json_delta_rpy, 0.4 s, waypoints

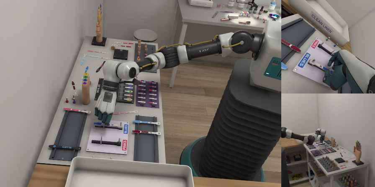R 507 -610 39, 1 -6 -100, 96 27 0, 5, tips 18 33 107, 18 61 108, 6 44 74, -10 41 65, -21 39 59. Base. Camera 1242 -270 854, -75 -22 -63, -36 93 11

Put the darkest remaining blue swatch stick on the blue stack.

{"arm": {"position": {"x": -13.5, "y": -13.7, "z": 143.9}, "rotation": {"roll": 3.5, "pitch": 0.5, "yaw": -10.9}, "thumb": {"thumb_x": 0.0, "thumb_y": 0.1, "thumb_z": 0.0}, "index": {"index_x": -0.7, "index_y": 0.2, "index_z": 0.1}, "middle": {"middle_x": 0.0, "middle_y": 0.1, "middle_z": 0.2}, "ring": {"ring_x": 0.0, "ring_y": -1.0, "ring_z": 0.8}, "little": {"little_x": -0.3, "little_y": 0.2, "little_z": -0.4}}, "base": {"forward": -0.1, "left": -0.2, "turn_left": 0.0}}
